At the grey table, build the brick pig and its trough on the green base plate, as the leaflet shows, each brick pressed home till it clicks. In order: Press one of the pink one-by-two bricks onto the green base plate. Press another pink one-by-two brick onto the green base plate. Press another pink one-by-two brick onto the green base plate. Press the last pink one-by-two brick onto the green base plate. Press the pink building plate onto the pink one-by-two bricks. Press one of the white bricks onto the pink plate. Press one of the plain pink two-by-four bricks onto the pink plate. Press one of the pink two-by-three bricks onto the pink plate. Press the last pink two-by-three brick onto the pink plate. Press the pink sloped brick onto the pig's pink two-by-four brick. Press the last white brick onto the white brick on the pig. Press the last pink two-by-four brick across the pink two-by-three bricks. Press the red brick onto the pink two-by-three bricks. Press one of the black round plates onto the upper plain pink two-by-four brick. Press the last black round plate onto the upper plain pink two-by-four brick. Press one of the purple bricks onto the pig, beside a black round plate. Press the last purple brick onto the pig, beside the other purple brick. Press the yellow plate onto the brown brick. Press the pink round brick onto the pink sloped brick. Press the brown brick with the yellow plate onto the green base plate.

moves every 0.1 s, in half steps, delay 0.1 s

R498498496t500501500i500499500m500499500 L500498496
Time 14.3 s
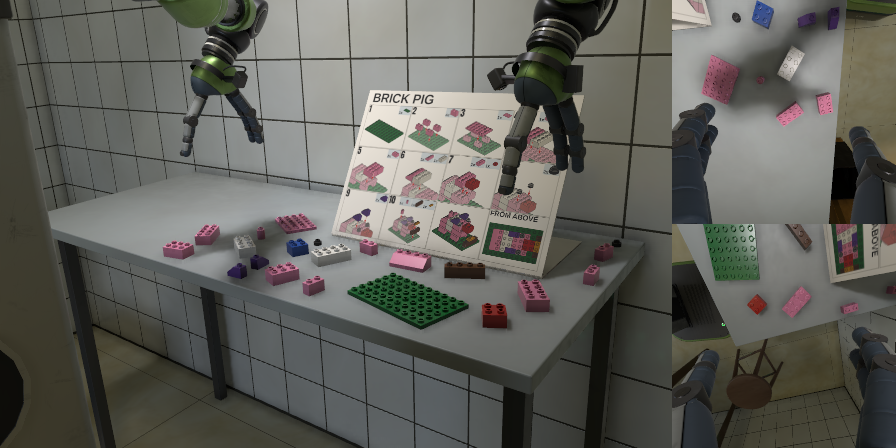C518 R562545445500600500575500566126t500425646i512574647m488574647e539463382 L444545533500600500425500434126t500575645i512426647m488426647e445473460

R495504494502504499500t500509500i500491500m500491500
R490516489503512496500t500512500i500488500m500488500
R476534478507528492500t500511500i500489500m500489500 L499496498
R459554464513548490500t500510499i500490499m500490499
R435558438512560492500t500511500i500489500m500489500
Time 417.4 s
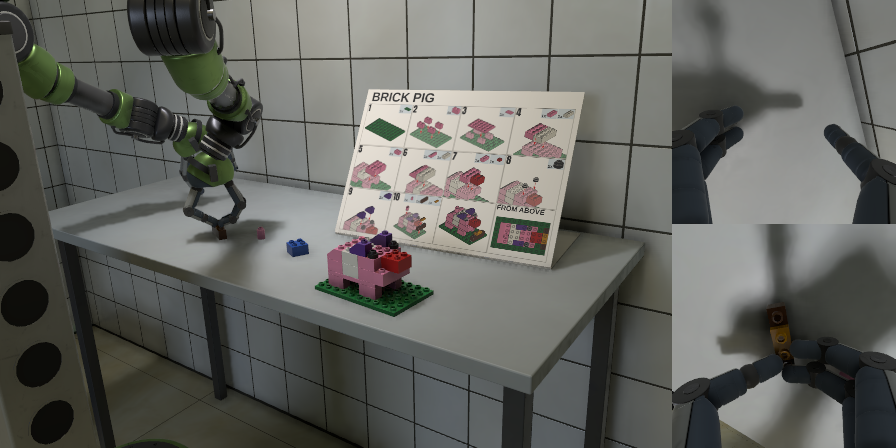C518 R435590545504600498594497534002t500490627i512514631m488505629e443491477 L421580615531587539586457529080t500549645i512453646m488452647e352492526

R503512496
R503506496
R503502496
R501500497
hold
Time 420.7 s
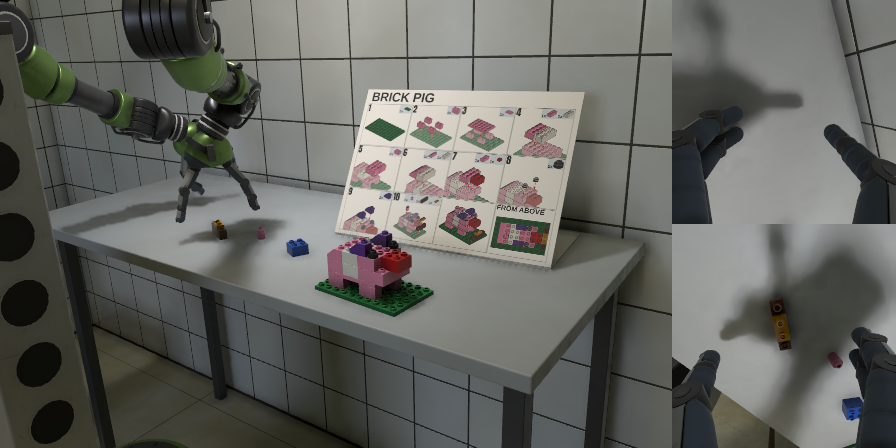C518 R435580545504600498594497533126t500426646i512573647m488573647e442492472 L421580615531587539586457529080t500549645i512453646m488452647e352492526

R523500492500504500500t500512500i500488500m500488500
R546500485504510498500t500511500i500489500m500488500
R568500479505514496500t500511500i500489500m500489500
R583498474506518495500t500511500i500489500m500489500
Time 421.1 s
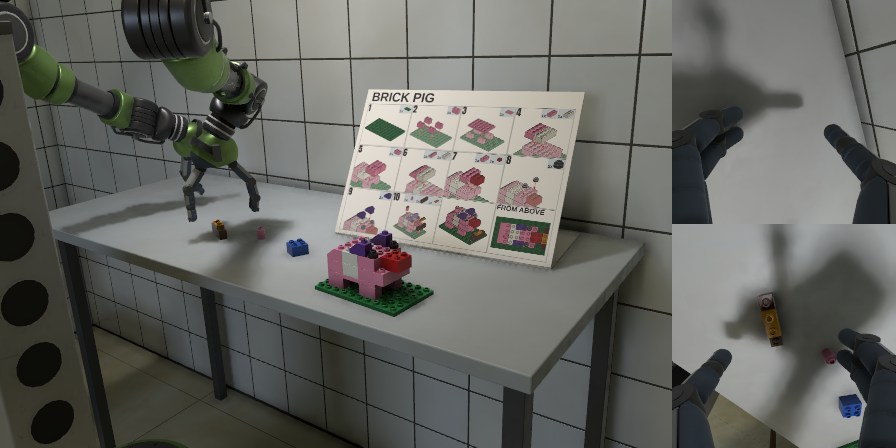C518 R440580544505600498595496531102t500440646i512559647m488559647e443492471 L421580615531587539586457529080t500549645i512453646m488452647e352492526

R586500471506518495500t500511500i500489500m500489500
R572498475505516496500t500511500i500489500m500489500
R552500480503510496500t500511500i500489500m500489500
R531498490t500511500i500489500m500488500
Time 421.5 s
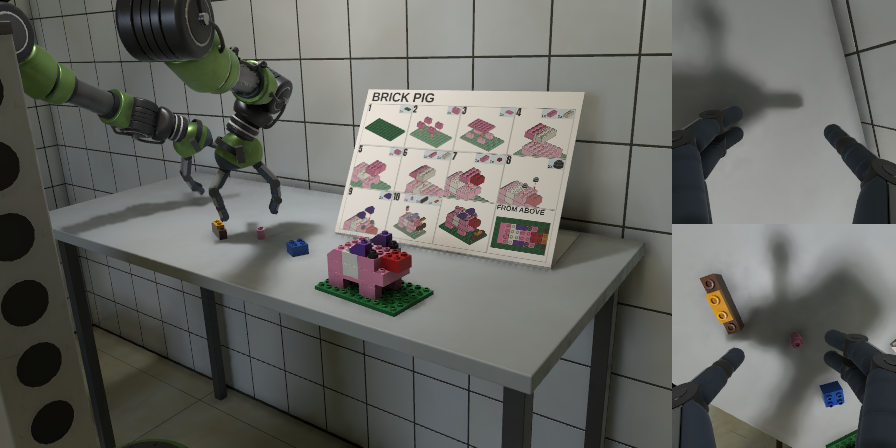C518 R453580540507600501597493521076t500453646i512546647m488546647e443492466 L421580615531587539586457529080t500549645i512453646m488452647e352492526

Rt500511500i500488500m500488500
Rt500512500i500488500m500488500
Rt500503499i500498499m500498499
R499500498t500507498i500495499m500495499
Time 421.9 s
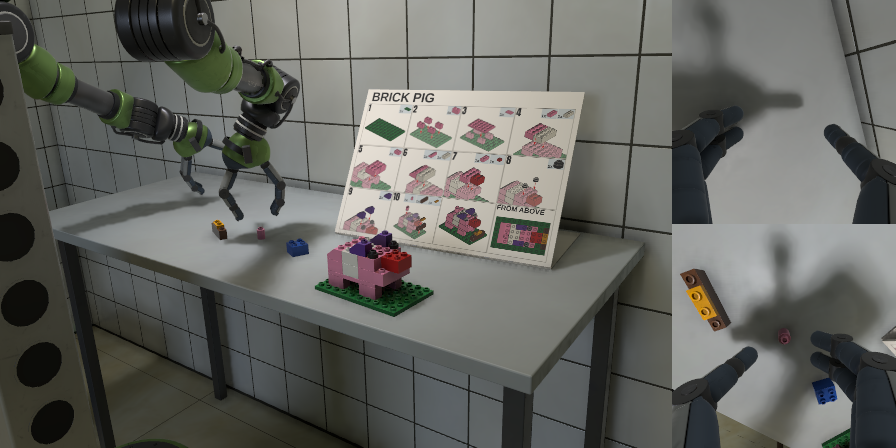C518 R456580539507600501598493520049t500466646i512533647m488532647e443492466 L421580615531587539586457529080t500549645i512453646m488452647e352492526

Rt500501500i500499500m500499500
Rt500505500i500496500m500496500
Rt500501500
R499504498t500510500i500489500m500490500
R499516498t500503500i500498500m500498500
R499530498i500498500m500498500
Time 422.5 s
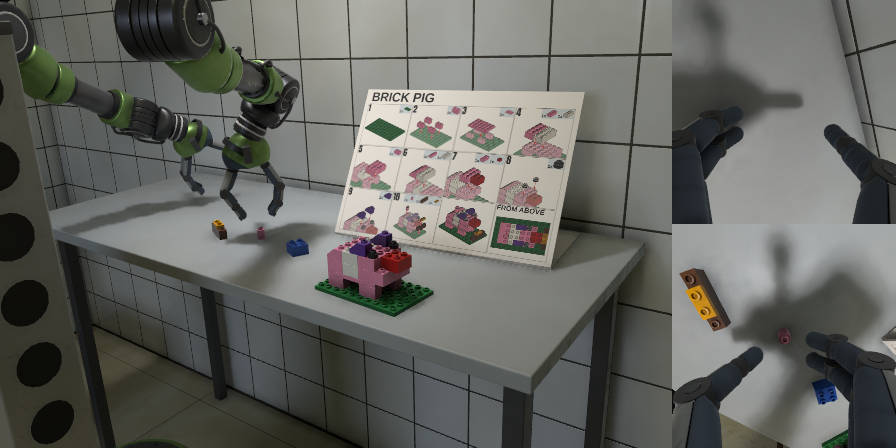C518 R456580539508600501598492520039t500472645i512528646m488527646e443492466 L421580615531587539586457529080t500549645i512453646m488452647e352492526

R499542498t500504500i500495500m500495500
R500546496t500505499i500495499m500496499
R500542496t500502500i500498500m500498500
R500530496t500502500i500498500m500498500
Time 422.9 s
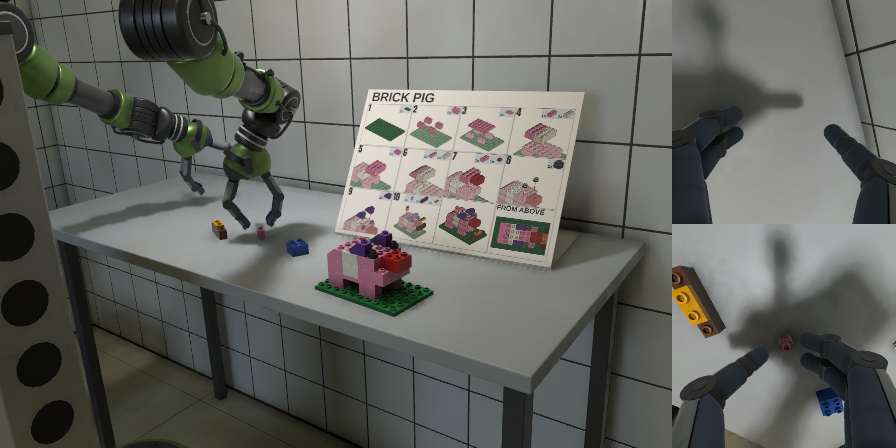C518 R456586539507600501598492520028t500477645i512522646m488522646e444492468 L421580615531587539586457529080t500549645i512453646m488452647e352492526

R499516498t500506498i500495499m500495499
Rt500501500i500499500m500499500
Rt500505499i500496499m500496499
Rt500499501i500500501m500500501
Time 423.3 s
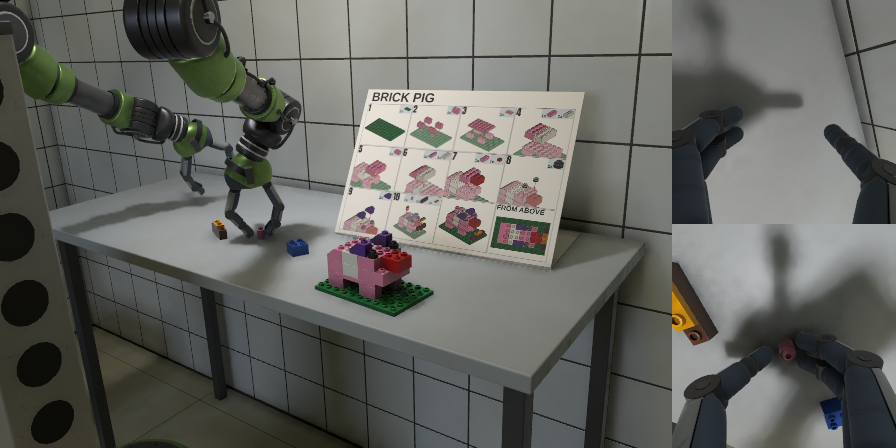C518 R456590539508600501598492520021t500481644i512519646m488519646e444492470 L421580615531587539586457529080t500549645i512453646m488452647e352492526

Rt500503499i500497499m500497499
Rt500501501i500498501m500498501
Rt500502501i500496501m500497501
Rt500502501i500497501m500497501
Rt500503501i500495500m500495500
Rt500504500i500495500m500495500
Rt500501500i500499500m500499500
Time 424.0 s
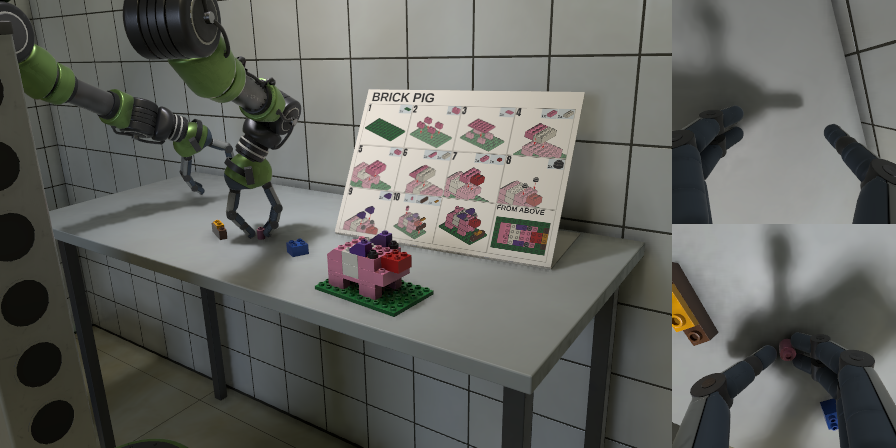C518 R456590539508600501598492520013t500485645i512514647m488515647e444492470 L421580615531587539586457529080t500549645i512453646m488452647e352492526

Rt500505498i500496499m500496499
Rt500509496i500493497m500493497
Rt500512495i500490496m500490496
hold
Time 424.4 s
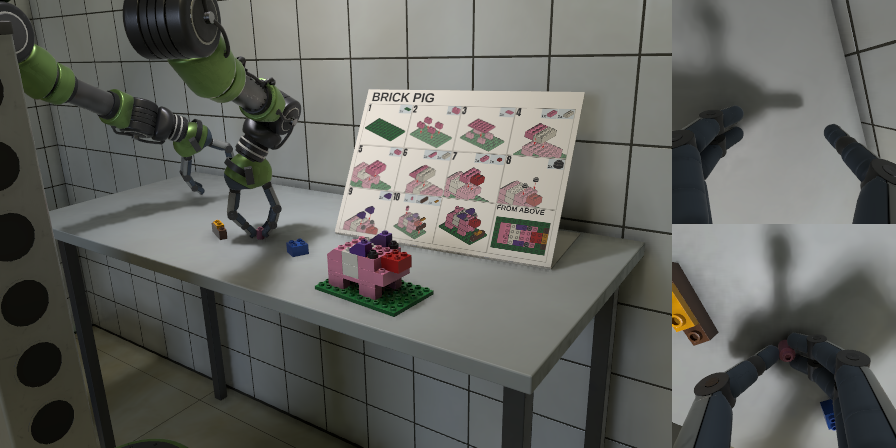C518 R456590539508600501598492520006t500488645i512511646m488511646e444492470 L421580615531587539586457529080t500549645i512453646m488452647e352492526

hold
R500488500
R501476497t500508497
R505460491502504499500
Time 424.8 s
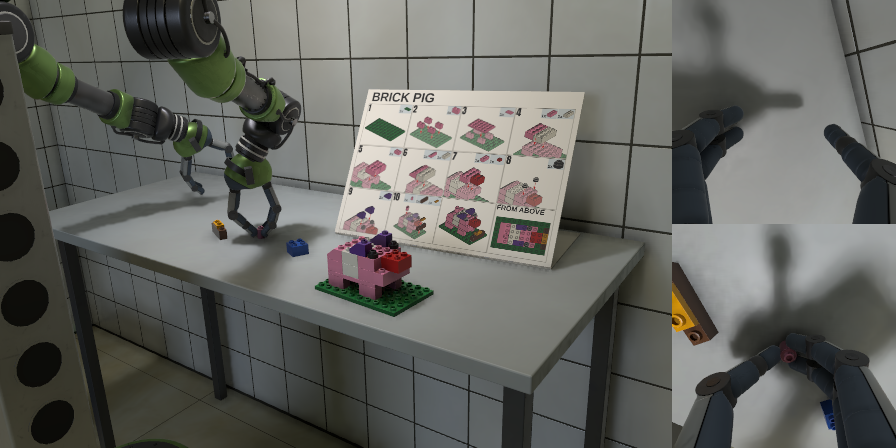C518 R456590539507600501598492520004t500490644i512510646m488510646e444492470 L421580615531587539586457529080t500549645i512453646m488452647e352492526

R510450480500508500500
R529444453500518500500
R550444423500530500500
R570452394500542500500t500507497m500494498
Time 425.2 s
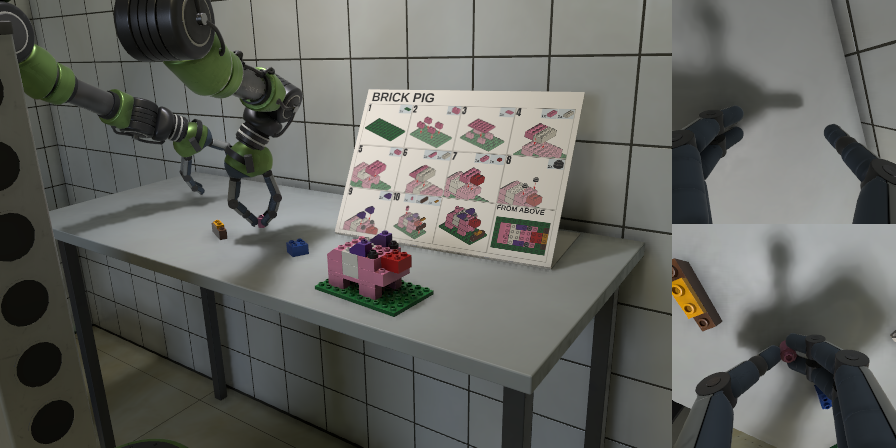C518 R457583536508600501598492516003t500490644i512510646m488510646e443492464 L421580615531587539586457529080t500549645i512453646m488452647e352492526

R583458375502552499500
R587466366502560499500
R589470361502564499500i500493497
R591474360500566500500
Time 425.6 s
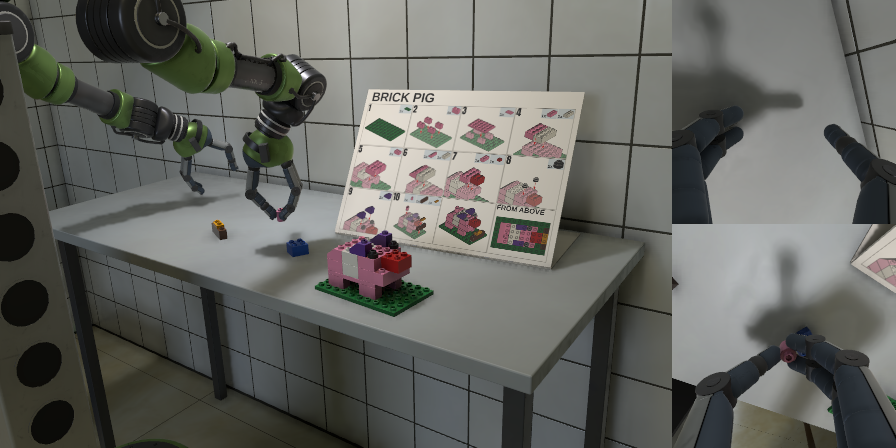C518 R470576519507600500599493491003t500490644i512510646m488510646e434492451 L421580615531587539586457529080t500549645i512453646m488452647e352492526

R591476360500566500500
R589478361499564498500
R587480366499558498500
R576482380499550498500
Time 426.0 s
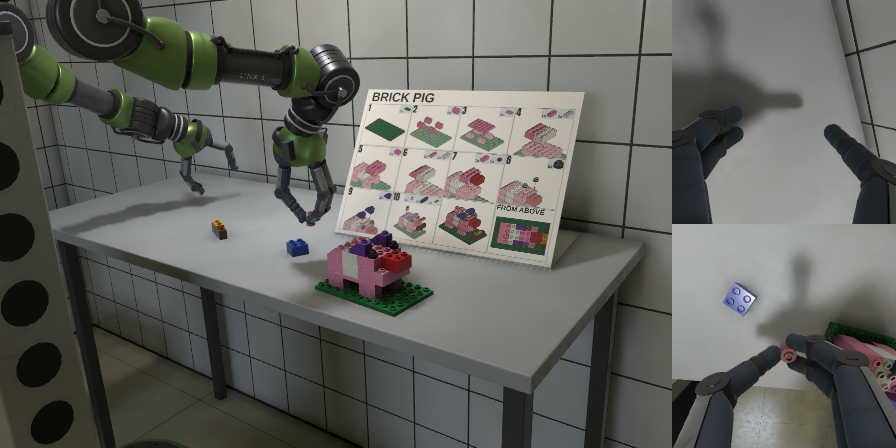C518 R485572497506600499590494456003t500490644i512510646m488509646e424490452 L421580615531587539586457529080t500549645i512453646m488452647e352492526

R565486399499538498500
R548490424497528499500
R536498445497520499500
R523508465
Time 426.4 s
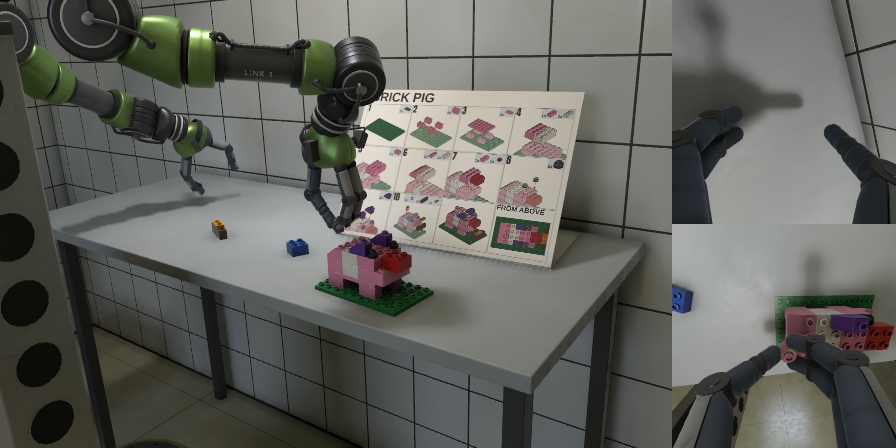C518 R496569480506600498577494436003t500490644i512510646m488509646e424491459 L421580615531587539586457529080t500549645i512453646m488452647e352492526

R513516476
R507514488
hold
hold
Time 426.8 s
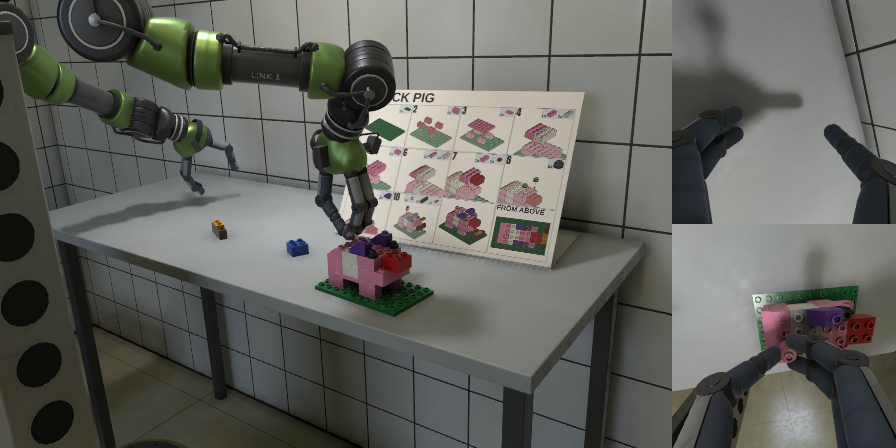C518 R499571476506600497573494432003t500490644i512510646m488509646e426491460 L421580615531587539586457529080t500549645i512453646m488452647e352492526

hold
hold
R495498498499500498500
R490498498
R490500498
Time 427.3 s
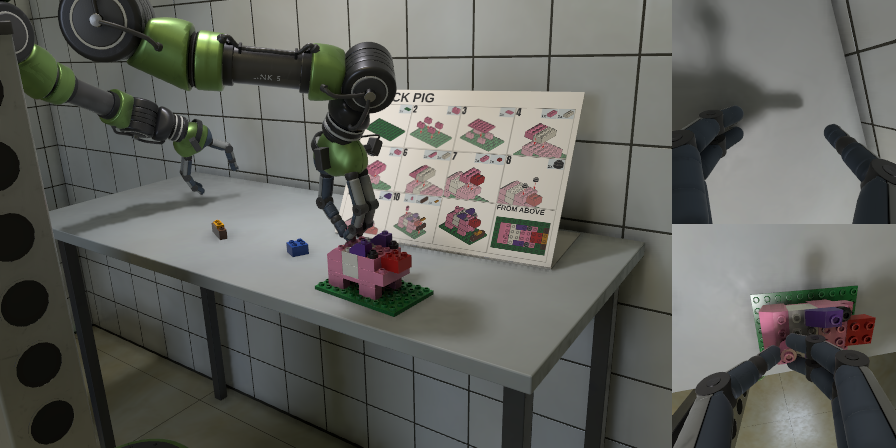C518 R499571475506600496573493432003t500490644i512510646m488509646e426491460 L421580615531587539586457529080t500549645i512453646m488452647e352492526

R493502499499500498500
R496504500
R497506499
R497508499
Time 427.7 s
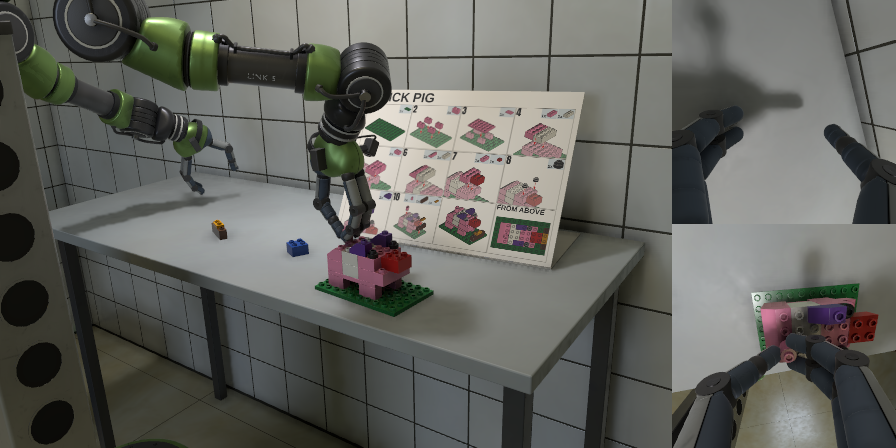C518 R498572476507600496573492432003t500490644i512510646m488509646e425491460 L421580615531587539586457529080t500549645i512453646m488452647e352492526

R499508498
R499508498
R499508498
hold
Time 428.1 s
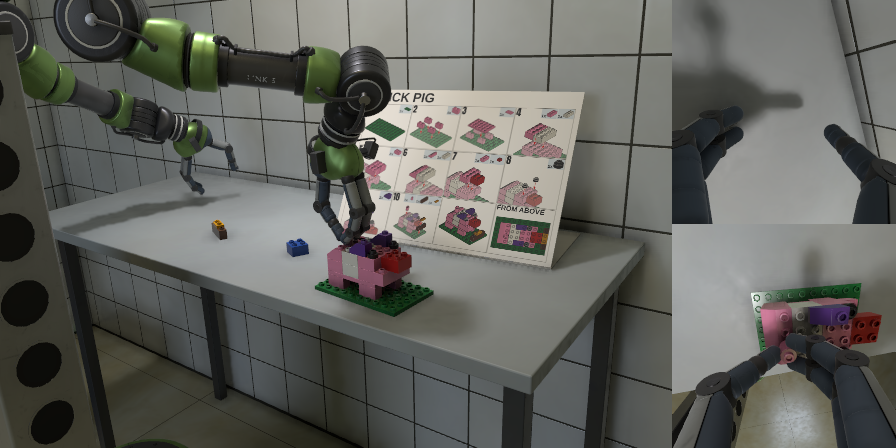C518 R498573475507600496573492432003t500490644i512510646m488509646e425491460 L421580615531587539586457529080t500549645i512453646m488452647e352492526

R499506498
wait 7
R499500498t500503499i500496499m500497499
R499498498t500501500i500499500m500499500
R499496498t500499500i500502500m500502500
R500494500t500497500i500503500m500503500
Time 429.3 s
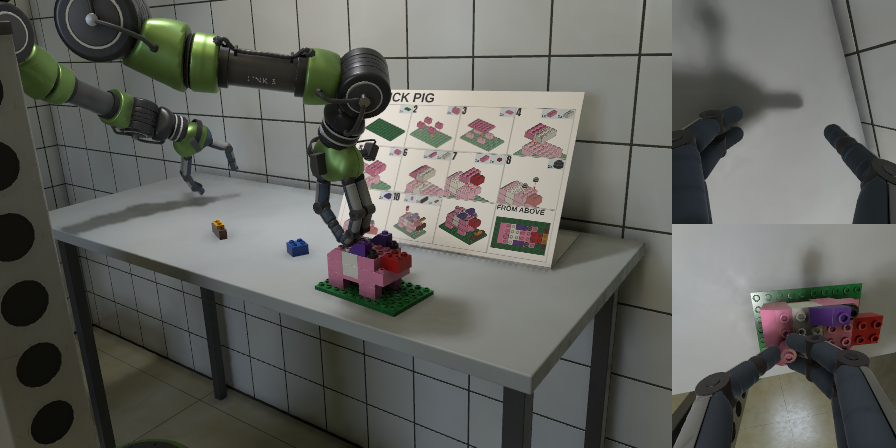C518 R498573475507600496573492432004t500489644i512511646m488510646e425491460 L421580615531587539586457529080t500549645i512453646m488452647e352492526

R500484500t500496500i500504500m500504500
R498474501t500491500i500508500m500510500
R494462505t500482501i500517500m500519500
R489456514500502500500t500476501i500523500m500525500
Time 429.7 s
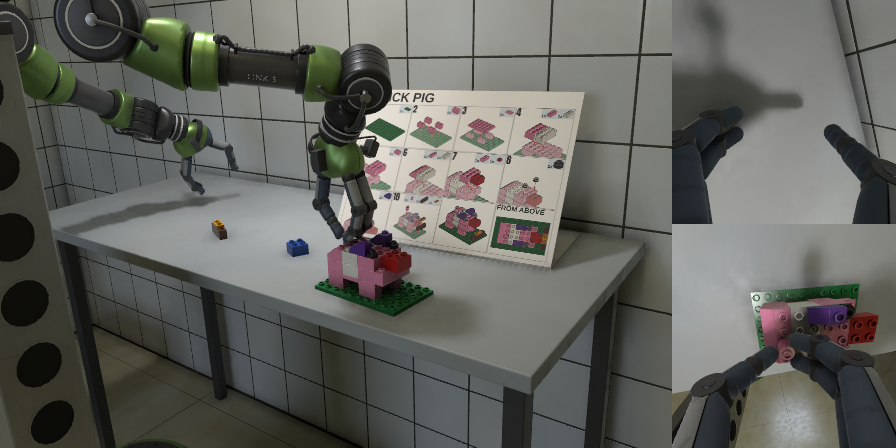C518 R499571476507600496573492432013t500484644i512515646m488515646e425491460 L421580615531587539586457529080t500549645i512453646m488452647e352492526

R473460541500506500500t500473501i500527500m500527501
R459470572503508501500t500475500i500526500m500525500
R442490602503512501500t500483500m500517500
R429504622504514503500
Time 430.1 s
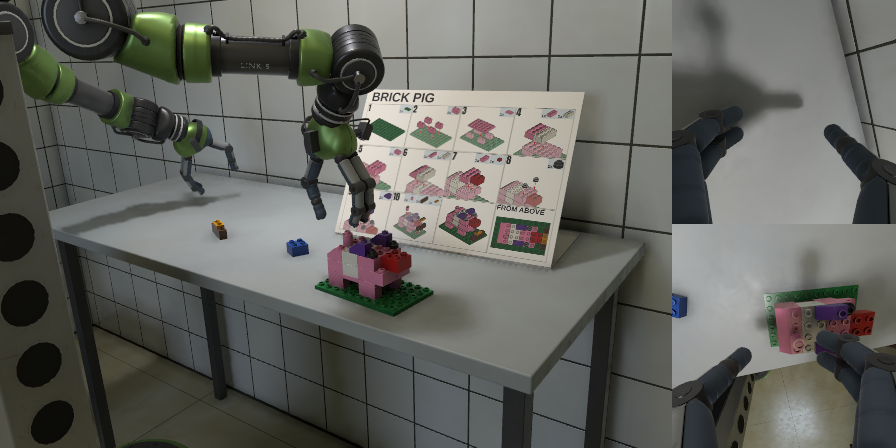C518 R495565481507600496572492431072t500455646i512544647m488544647e421490458 L421580615531587539586457529080t500549645i512453646m488452647e352492526

R422518630504518503500
R415524630504520503500
R410528628504520503500
R404530625504520505500
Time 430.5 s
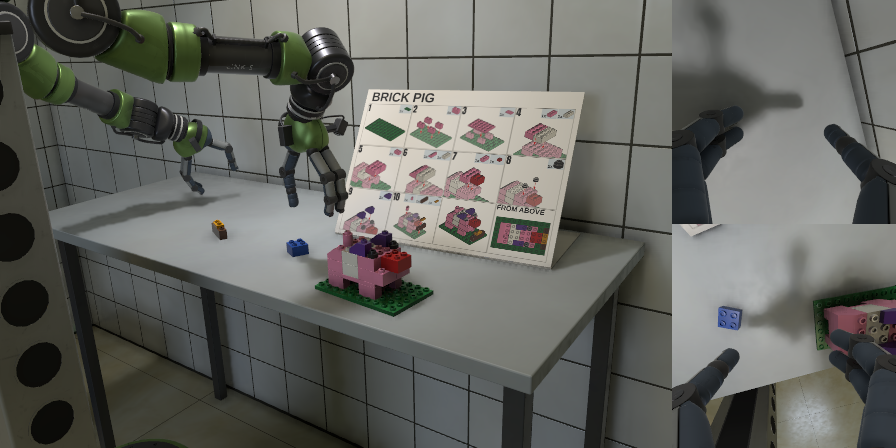C518 R484567501506600495565493425090t500446646i512553647m488553647e419489449 L421580615531587539586457529080t500549645i512453646m488452647e352492526

R398530621504520505500
R392530617506522504500
R386530611505522502500
R382530606506520504500
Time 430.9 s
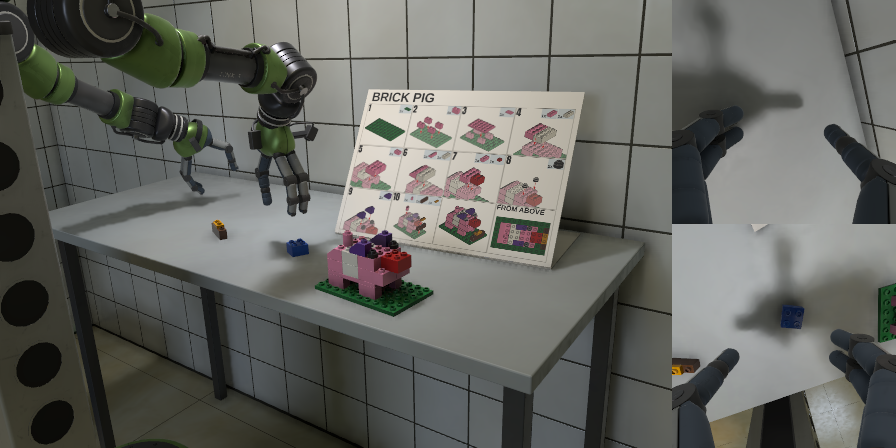C518 R468572520504600495557494418090t500446646i512553647m488553647e427489442 L421580615531587539586457529080t500549645i512453646m488452647e352492526

R378528602506520504500
R378528597506518504500
R384526588504516503500
R399522576504512503500
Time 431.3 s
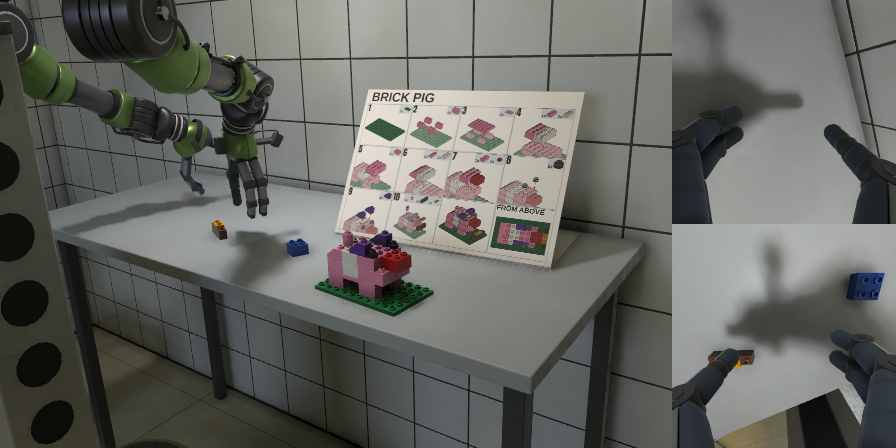C518 R449576536502600497547496412090t500446646i512553647m488553647e437491444 L421580615531587539586457529080t500549645i512453646m488452647e352492526

R423516556504508503500
R445510539504506503500
R470506521
R485502509
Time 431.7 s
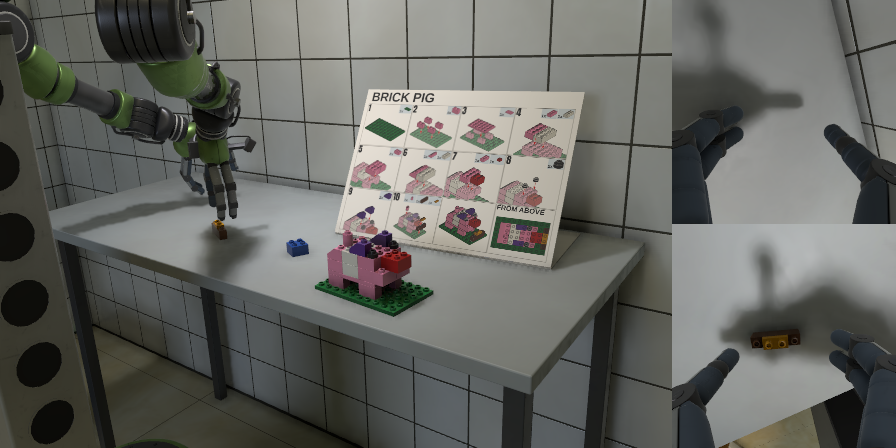C518 R435580547501600498542498409090t500446646i512553647m488553647e441492451 L421580615531587539586457529080t500549645i512453646m488452647e352492526

hold
hold
hold
R502510499t500504500i500496500m500496500
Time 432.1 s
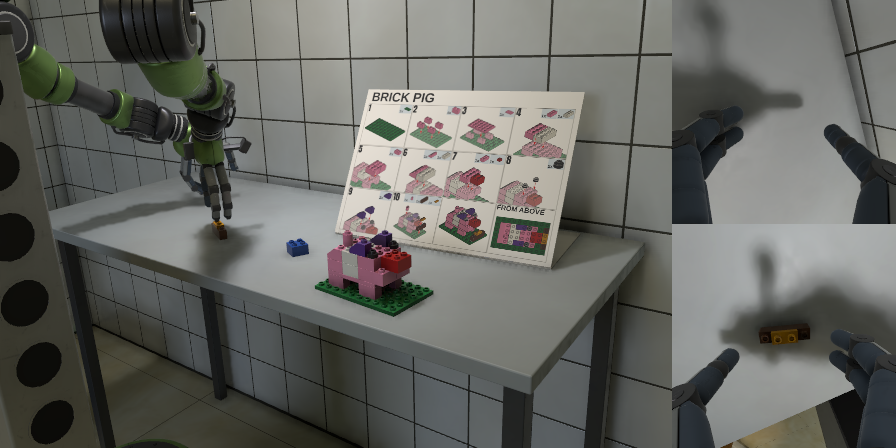C518 R433580548500600498541498409090t500446646i512553647m488553647e442492453 L421580615531587539586457529080t500549645i512453646m488452647e352492526

R504524498i500495500m500495500
R505538497500498500500t500504500i500495500m500495500
R505546497t500505500i500495500m500495500
R504546498t500501500i500499500m500499500
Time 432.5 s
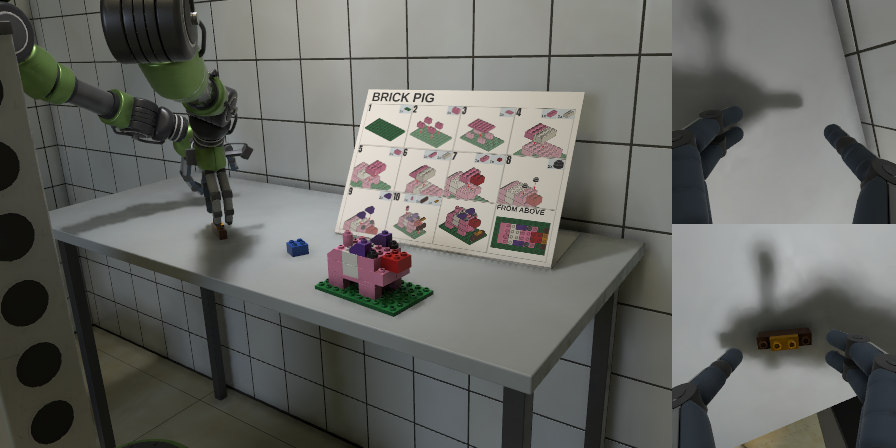C518 R434584548500600498542498409081t500450646i512549647m488548647e441492454 L421580615531587539586457529080t500549645i512453646m488452647e352492526

R501538497t500506500i500495500m500495500
R499524498t500502500i500498500m500498500
Rt500505500i500495500m500495500
Rt500499500i500499500m500501500
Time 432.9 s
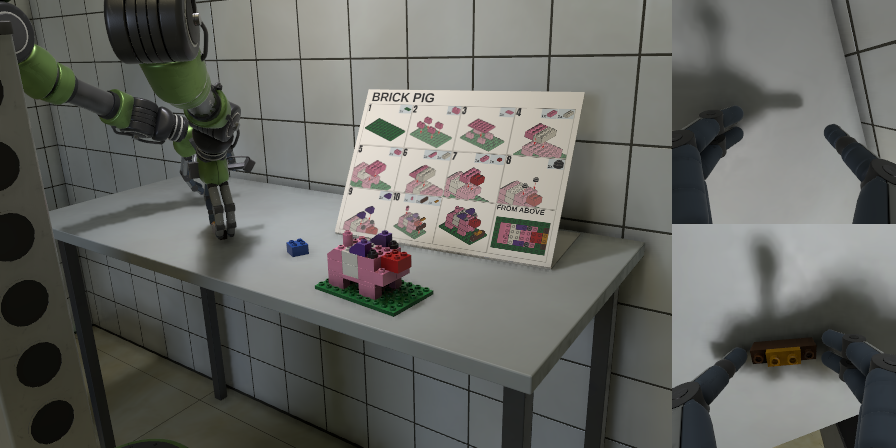C518 R434590548500600498542498409074t500454646i512545647m488545647e441492457 L421580615531587539586457529080t500549645i512453646m488452647e352492526

Rt500499500i500501500m500501500
Ri500501500
Ri500501500
Rt500508500i500491500m500491500
Rt500502500i500498500m500498500
Rt500508499i500494500m500494500
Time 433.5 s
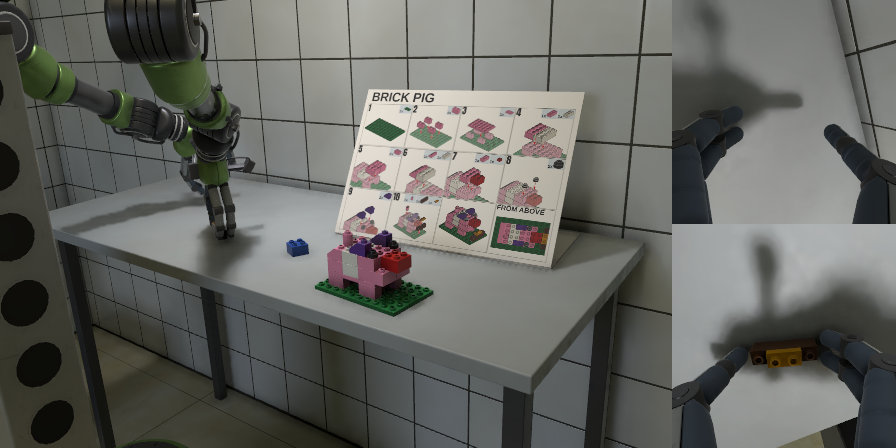C518 R434590548500600498542498409067t500457646i512541647m488542647e441492457 L421580615531587539586457529080t500549645i512453646m488452647e352492526

Rt500505500i500495500m500495500
hold
Rt500501500i500499500m500499500
Rt500508499i500496500m500495500
Rt500515497i500491498m500490498
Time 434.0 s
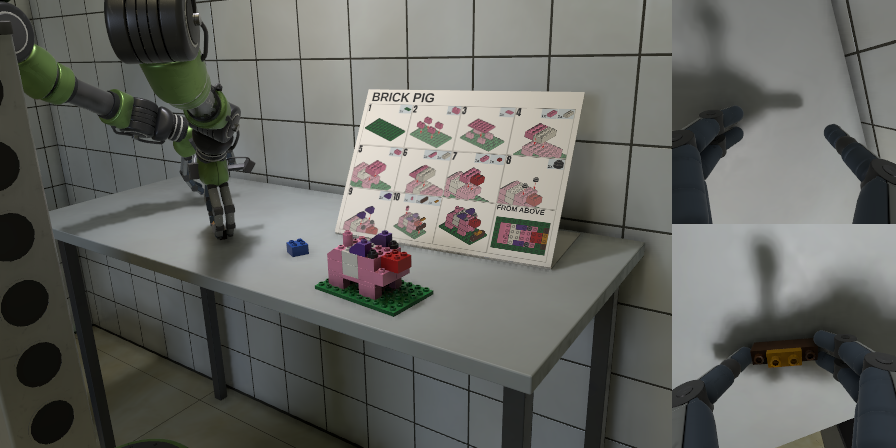C518 R434590548500600498542498409060t500461646i512537647m488539647e441492457 L421580615531587539586457529080t500549645i512453646m488452647e352492526

Rt500519496i500487498m500486498
Rm500485498
Rm500481497
Rt500512498i500499500m500484498
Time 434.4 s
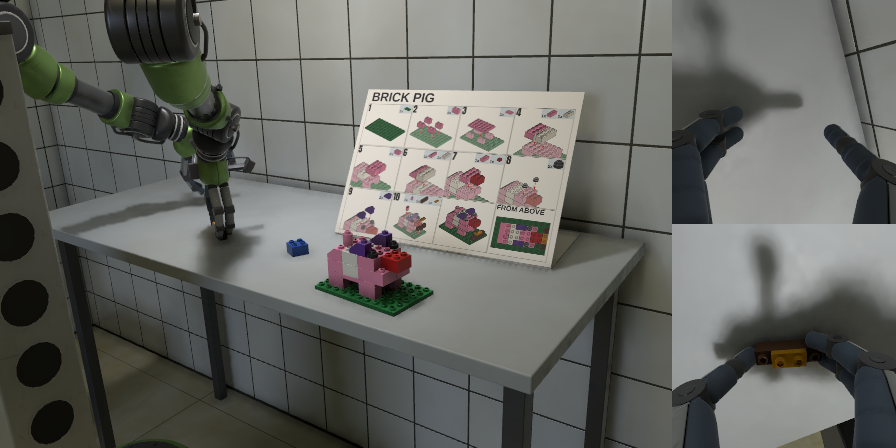C518 R434590548500600498542498409051t500466644i512528645m488541647e441492457 L421580615531587539586457529080t500549645i512453646m488452647e352492526

Rt500509499i500502501m500486499
Rt500507499i500504501m500488499
Rt500506500i500504501
Rt500505500m500489499
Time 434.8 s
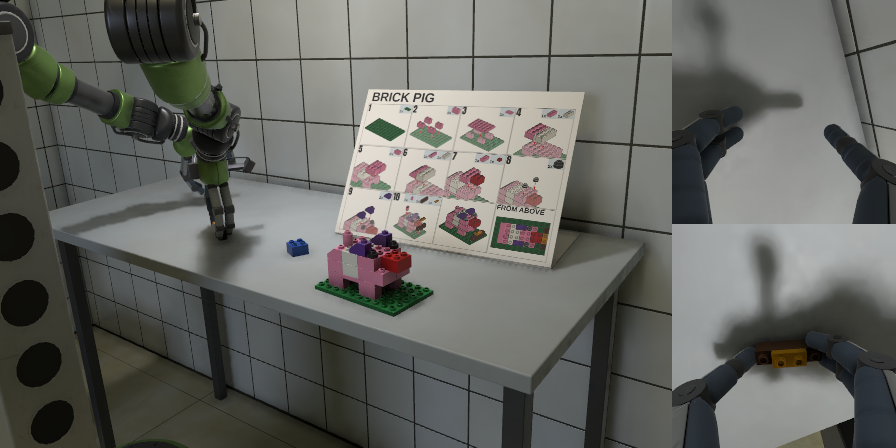C518 R434590548500600498542498409052t500466645i512530646m488541647e441492457 L421580615531587539586457529080t500549645i512453646m488452647e352492526

hold
Rt500504499i500504500m500490499
hold
hold
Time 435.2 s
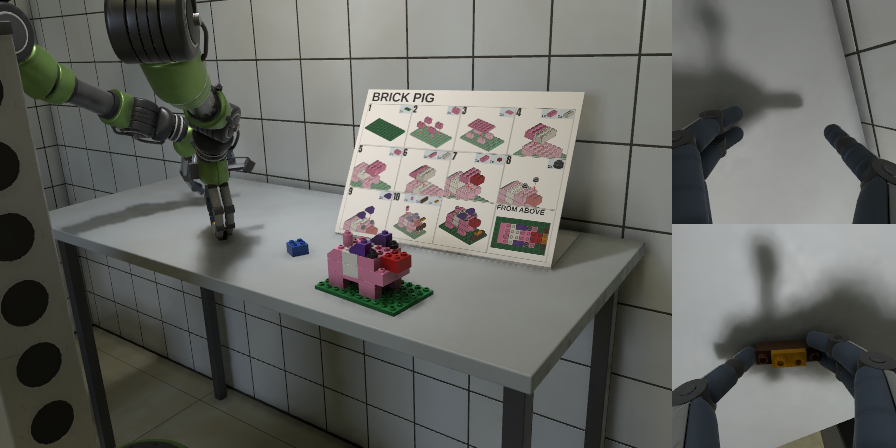C518 R434590548500600498542498409053t500465645i512531646m488541647e441492457 L421580615531587539586457529080t500549645i512453646m488452647e352492526

Rm500489499
Rt500506499i500501500m500487498
Rm500486498
Rt500507499m500487498
Rm500489499
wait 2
R499490498
R499478498
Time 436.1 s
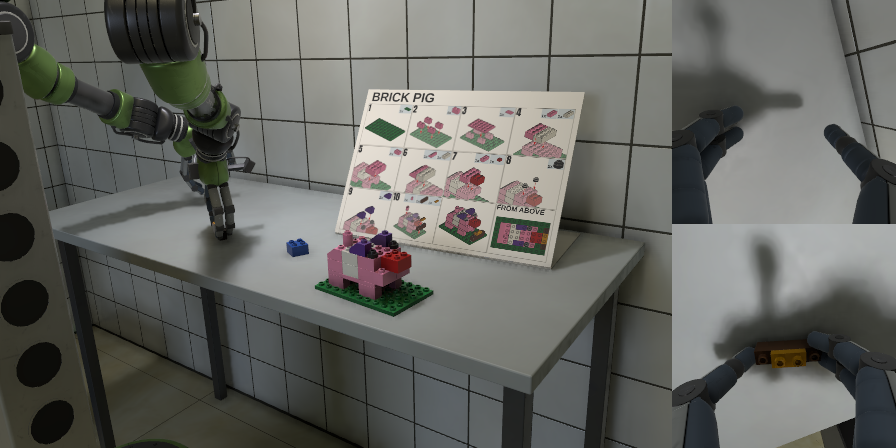C518 R434590548500600498542498409053t500465645i512531646m488541647e441492457 L421580615531587539586457529080t500549645i512453646m488452647e352492526

R499460498
R501444497500504500500
R506416495500508500500
R516390488500514500500
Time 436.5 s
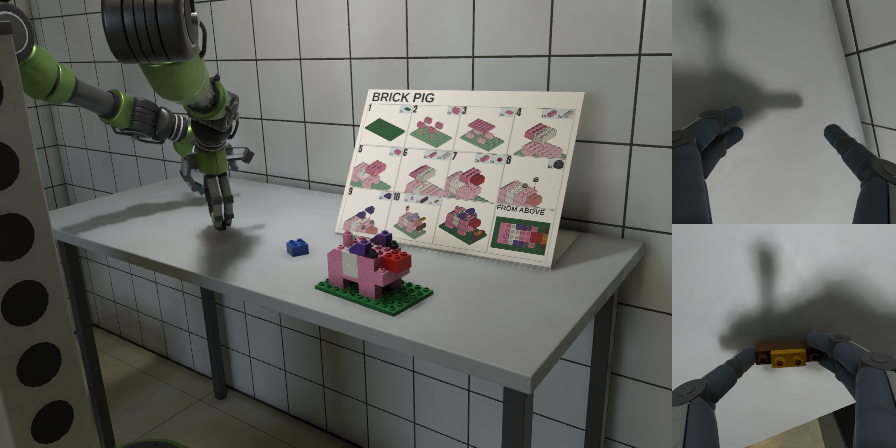C518 R434584548500600498541498409053t500465645i512531646m488541647e441492455 L421580615531587539586457529080t500549645i512453646m488452647e352492526

R538372478500520500500
R564368463500526500500
R595386449500530500500t500505500i500498500m500487499
R620410435498534501500
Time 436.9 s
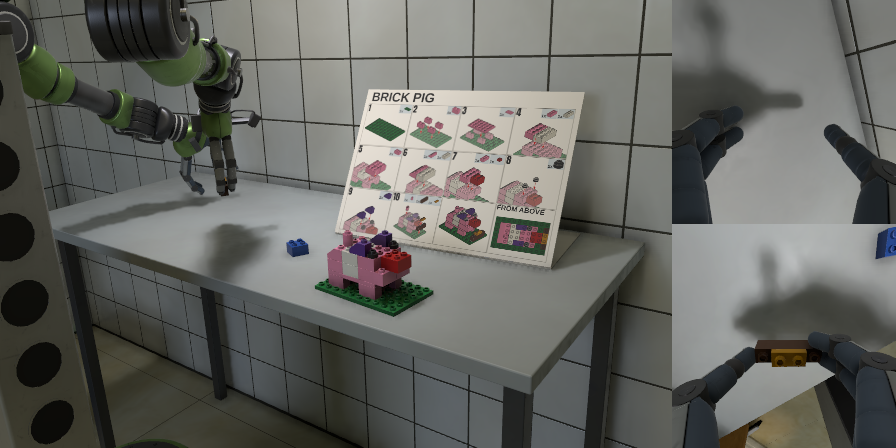C518 R441564545500600499531499405053t500465645i512532646m488541647e441491446 L421580615531587539586457529080t500549645i512453646m488452647e352492526

R639442424497536499500
R647468418497536499500m500489499
R650486414499536498500m500491499
R651496412499538498500i500501500
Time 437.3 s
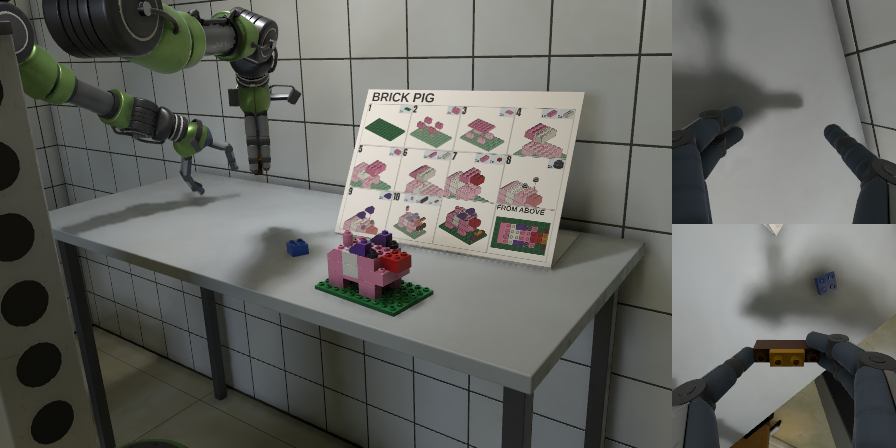C518 R463555534499600498512499401053t500464646i512530646m488539647e433489438 L421580615531587539586457529080t500549645i512453646m488452647e352492526

R647500404499540498500t500506499
R641502396499540498500
R633502384500540500500
R624502373498540501500
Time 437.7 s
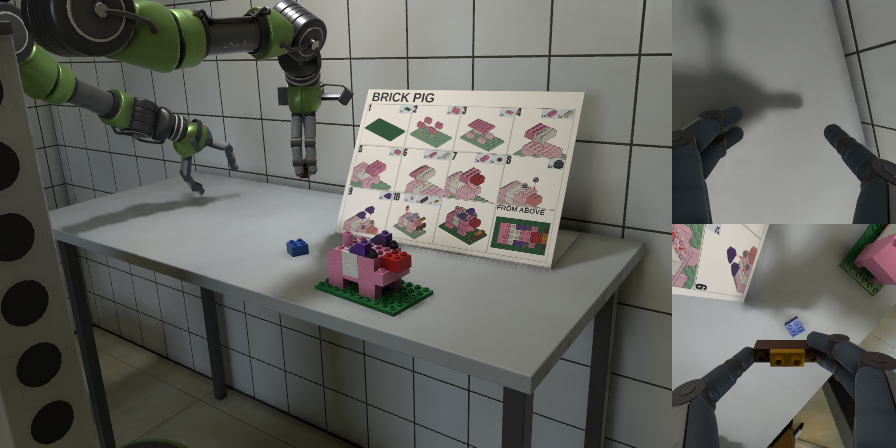C518 R486554519498600499491499400054t500464645i512530646m488540647e424489443 L421580615531587539586457529080t500549645i512453646m488452647e352492526

R612502363498540501500
R602500355497540499500
R592500348499540498500
R583502344499538498500
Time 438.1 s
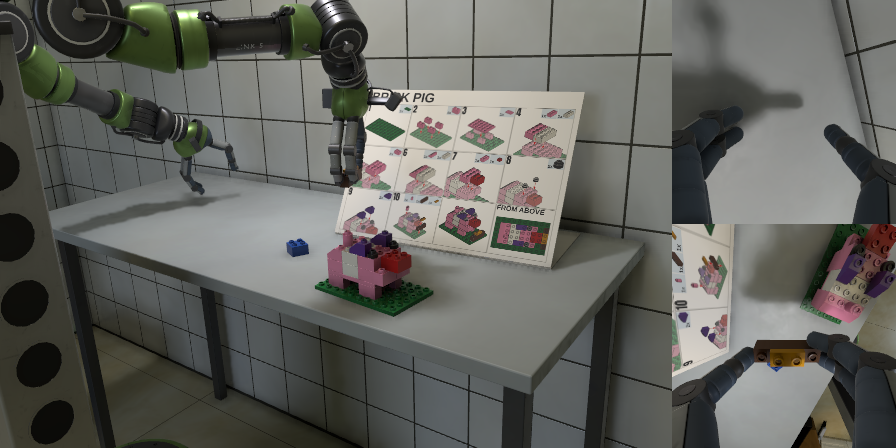C518 R504554498497600499469499405054t500464645i512530646m488540647e420490452 L421580615531587539586457529080t500549645i512453646m488452647e352492526

R577508340497538499500
R573518340497536499500
R569542346498534501500
R563568358498532501500
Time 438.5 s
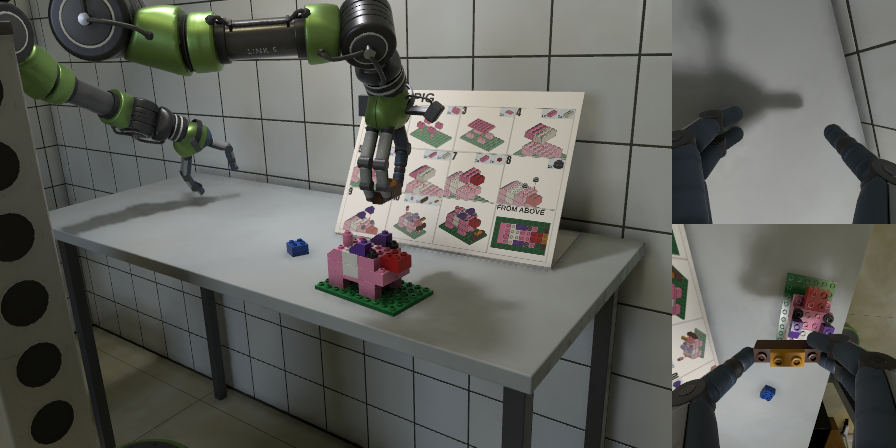C518 R517556474497600500450499413054t500464645i512530646m488540647e423491461 L421580615531587539586457529080t500549645i512453646m488452647e352492526

R551596383498528501500
R539614409497526499500
R524610442499520498500
R512596465499514498500
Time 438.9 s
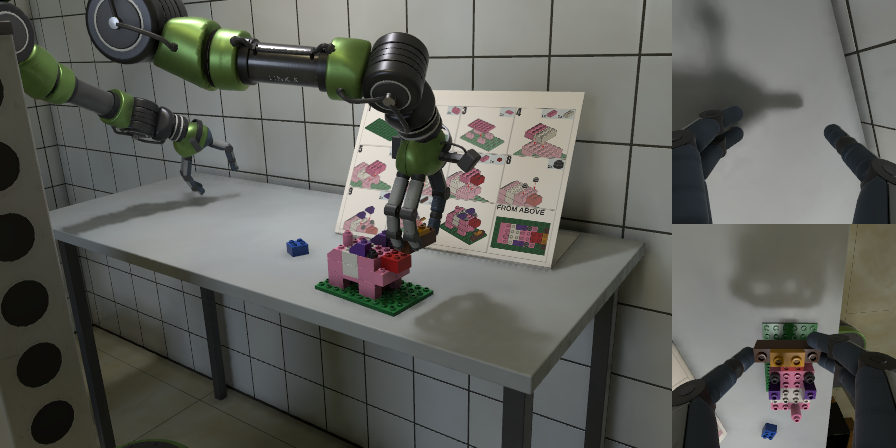C518 R526570456496600501438498422054t500464645i512530646m488540647e435492463 L421580615531587539586457529080t500549645i512453646m488452647e352492526

R503574483
R497556495
R487540506
R481530516
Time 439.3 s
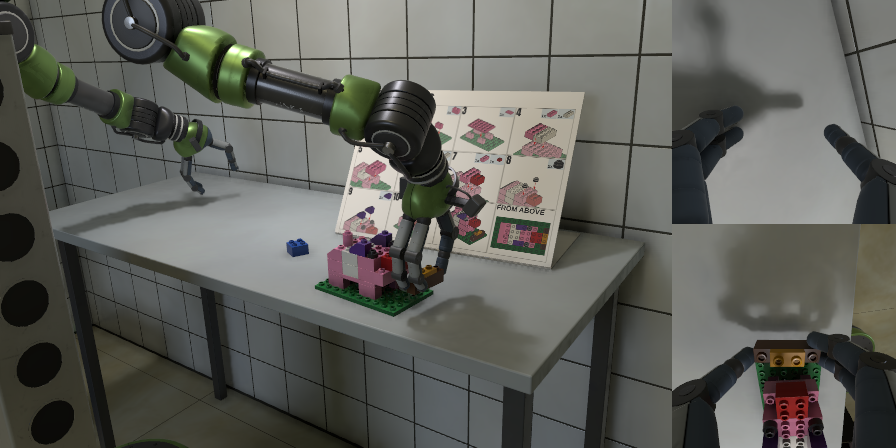C518 R527583453497600501434498425054t500464645i512530646m488540647e440493461 L421580615531587539586457529080t500549645i512453646m488452647e352492526

R476520520
R476514520
R483506515
hold
